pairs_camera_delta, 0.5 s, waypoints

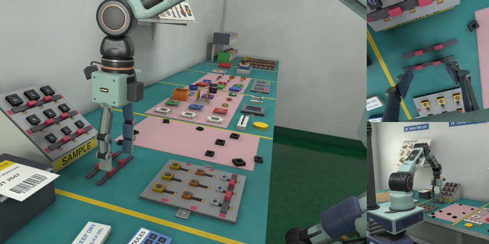R -145 69 621, -8 94 34, 33 -29 90, 78. Base. Camera 330, 8 -94 -34

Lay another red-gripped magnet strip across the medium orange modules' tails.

position x=-2 y=+15 z=+5 rotation rx=+0.0 ry=-0.1 rz=+0.2 | base forward=+0 left=+0 turn_left=+0.0
